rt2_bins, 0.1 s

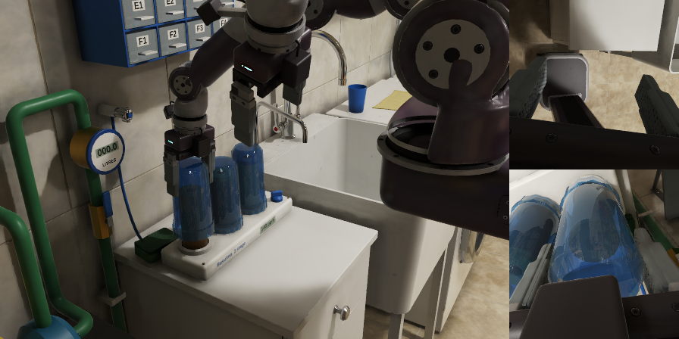R 599 0 199, 8 1 -100, 18 98 3, 82. L 300 151 443, 28 -33 -90, -14 -94 31, 94. Camera -50 692 655, 52 -75 -42, -83 -56 -3

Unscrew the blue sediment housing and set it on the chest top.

0 127 128 135 129 127 113 55 128 128 128 128 128 128 0
